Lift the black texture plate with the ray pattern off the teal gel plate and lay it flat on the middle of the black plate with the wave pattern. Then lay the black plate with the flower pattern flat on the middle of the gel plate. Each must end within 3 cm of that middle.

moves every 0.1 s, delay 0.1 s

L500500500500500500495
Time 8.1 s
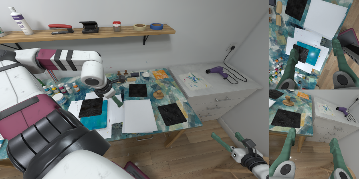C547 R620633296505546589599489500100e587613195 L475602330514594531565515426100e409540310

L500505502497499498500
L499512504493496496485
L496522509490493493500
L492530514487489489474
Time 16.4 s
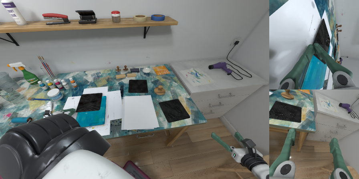C547 R620633296505546589599489500100e587613195 L390656342528550582516413547000e399588257

L506495491500502500500
L509497491500503500500
L508499492
L505500495
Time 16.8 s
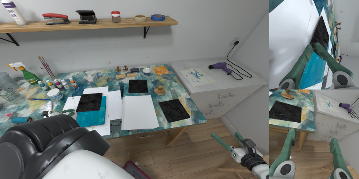C547 R620633296505545589599489500100e587613196 L392654338531550581518414547011e398585254

L502500499500501499500
hold
hold
L500504502
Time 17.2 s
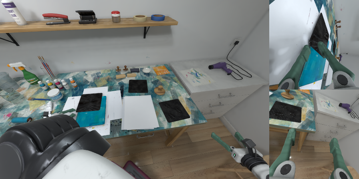C547 R620633296505545589599489500100e587613196 L393654337532550580518413547024e398584253

L501507503
L501507502
L501505502
L501502503
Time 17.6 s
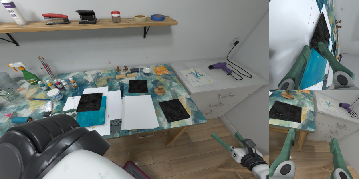C547 R620633296505546589599489500100e587613196 L394656338533550580518413546024e399587254

L500500504
L499500507
L499500510
L499500511
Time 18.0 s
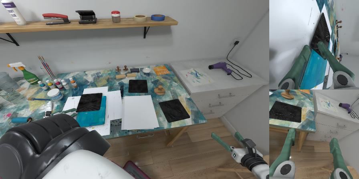C547 R620633296505545589599489500100e587613196 L394657340533550580518413547024e400589256

L499500511
L499500509
L499499508
hold
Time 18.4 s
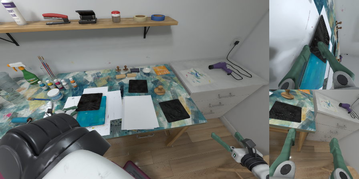C547 R620633296505546589599489500100e587613195 L393657344533550580518413547024e401590260

L500500501
hold
L500500500500500501476
hold
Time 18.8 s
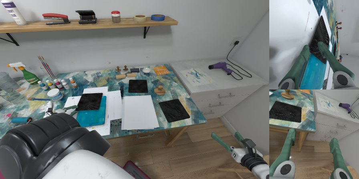C547 R620633296505545589599489500100e587613196 L393657346532550580518413547024e401591261

hold
hold
hold
hold
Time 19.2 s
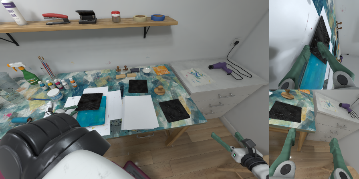C547 R620633296505545589599489500100e587613195 L393657346532550580519414547018e401590261

hold
hold
hold
hold
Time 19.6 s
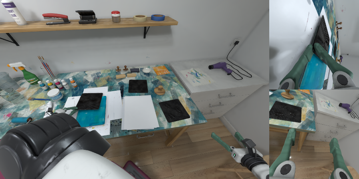C547 R620633296505545589599489500100e587613196 L393657346532550580519414547002e401590261

hold
L500501500500500500500
hold
L500500500
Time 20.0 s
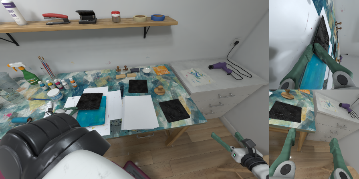C547 R620633296505545589599489500100e587613196 L393657346532550581518413546002e401591261

hold
hold
R495503506499502505493 L502494502500503500500
R488507514499504511478 L504486505501507500500
R482510522498506516500 L507479509502511499500
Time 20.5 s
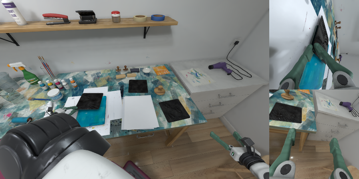C546 R618634298505546588600495497100e587613197 L394655347535549580519413545002e400590262

R478511528497508520463 L509473512503514498500
R476510530496510522500 L512467517504513498500
R477509530496510522460 L515463521504510498500
R478507528496510522460 L519462524503508498500
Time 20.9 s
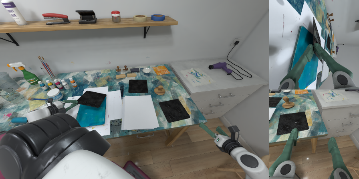C547 R608639310501551586596525484085e582616207 L398642353550545574525411537001e398585267

R478506527495510522460 L525464525503506498500
R478505527495510521461 L534474524502504498500
R479504527495511520460 L541485523501503498500
R479503526495511520464 L546494521501503499500
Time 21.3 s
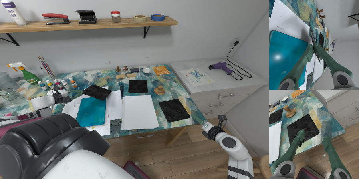C547 R598641322497557582579552467049e578616221 L411629364557541571526409532001e394575274

R479502525495511520462 L546499519
R479502524494511519500 L538500515500501500500
R479500523494512519474 L527499510500501500500
R478499522493512520500 L513500504
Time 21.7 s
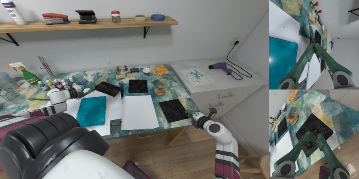C547 R588642333493563577553568450013e574614232 L429628372559541570526409531001e396578278

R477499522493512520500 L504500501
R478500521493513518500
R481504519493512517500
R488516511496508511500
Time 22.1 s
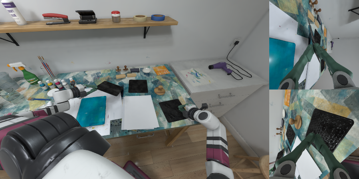C547 R579643343488568572521573435000e572608244 L431628373559540570526409531001e397580279

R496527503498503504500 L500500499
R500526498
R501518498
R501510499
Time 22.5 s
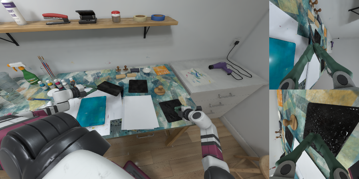C547 R576653345487570570513571431000e571606248 L431628373559541569526409531001e397580279

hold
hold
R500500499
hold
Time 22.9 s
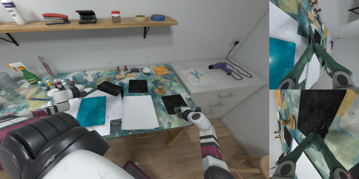C547 R577654345487570570513572431000e571605248 L431628373559541569526409531001e397580279

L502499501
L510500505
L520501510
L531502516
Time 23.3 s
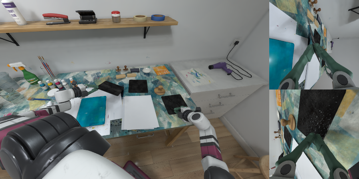C547 R577654345487570570513572431000e571606248 L434628374559540570526409531001e398581280

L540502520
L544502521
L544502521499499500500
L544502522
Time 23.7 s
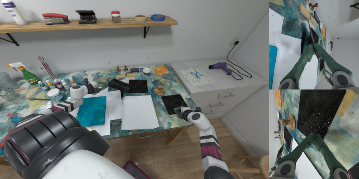C547 R577654345487570570513572431000e571606248 L452629383559540570526408531001e406591286

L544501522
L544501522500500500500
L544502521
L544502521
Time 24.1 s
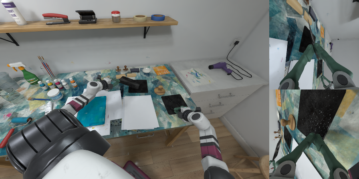C547 R577654345487570570513572431000e571606248 L471630394559540571525408531001e419599297

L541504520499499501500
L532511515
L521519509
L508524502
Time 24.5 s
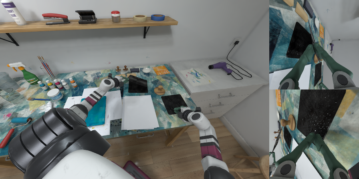C547 R576655345487570570513572431000e571606248 L487634402558541571526409531001e434603306

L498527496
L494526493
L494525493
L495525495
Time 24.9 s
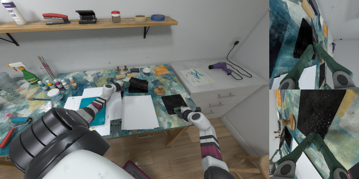C547 R577654345487570570513572431000e571606248 L487645400558541570526409531001e442608305

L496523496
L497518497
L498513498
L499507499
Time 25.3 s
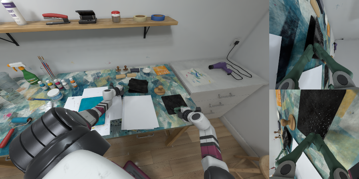C547 R576654345487570570513572431000e571606248 L486654399558540571526408531001e447610304

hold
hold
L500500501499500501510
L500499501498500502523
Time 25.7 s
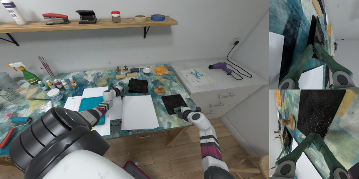C547 R577654345487570570513572431000e571606248 L486655399558541571526409531001e448610304

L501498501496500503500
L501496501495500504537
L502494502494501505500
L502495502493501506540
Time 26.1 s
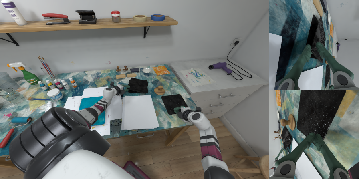C547 R577654345487570570513572431000e571606248 L486654399556547568530412537017e446609305

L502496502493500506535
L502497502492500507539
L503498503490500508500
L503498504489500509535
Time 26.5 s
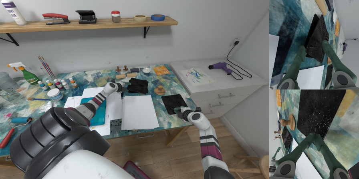C547 R577654345487570570513572431000e571606248 L487652400550560562538420546053e443604310

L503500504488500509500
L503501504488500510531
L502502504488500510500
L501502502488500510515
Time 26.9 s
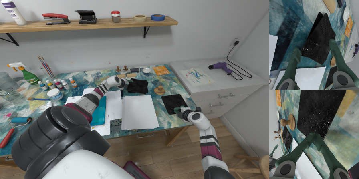C547 R577654345487570570513572431000e571606248 L489652402540577550548436559089e447597318

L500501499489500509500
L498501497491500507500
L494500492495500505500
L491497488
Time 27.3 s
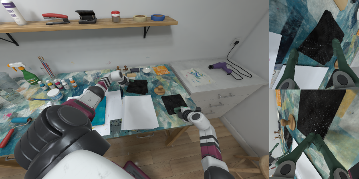C547 R576655345487570570513572431000e571606248 L488653401531587538555451568100e453591325

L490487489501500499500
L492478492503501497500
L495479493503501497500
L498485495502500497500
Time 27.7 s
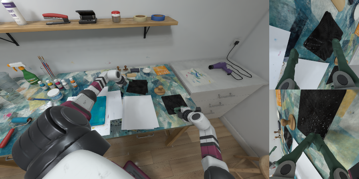C547 R577654345487570570513572431000e571606248 L484647397532586540555449566100e444593321

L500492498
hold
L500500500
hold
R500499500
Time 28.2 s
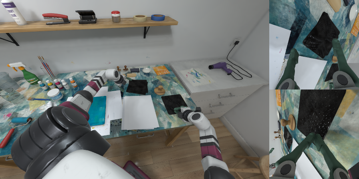C547 R577654345487570570513572431000e571606248 L484644396533585541554447566100e440593320

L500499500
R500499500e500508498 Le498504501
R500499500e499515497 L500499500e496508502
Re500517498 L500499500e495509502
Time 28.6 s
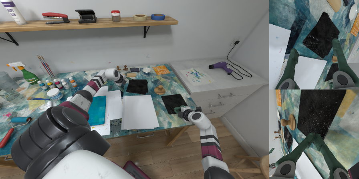C547 R577652345487570570513572431000e571605248 L484642396533585541554447566100e440591320

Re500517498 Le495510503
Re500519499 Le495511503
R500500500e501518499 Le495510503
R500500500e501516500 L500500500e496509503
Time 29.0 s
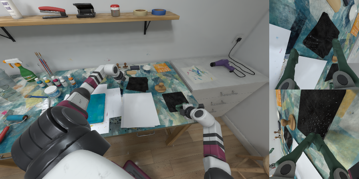C547 R577645345487570570513572431000e571605247 L484634396533585541554447566100e437588321

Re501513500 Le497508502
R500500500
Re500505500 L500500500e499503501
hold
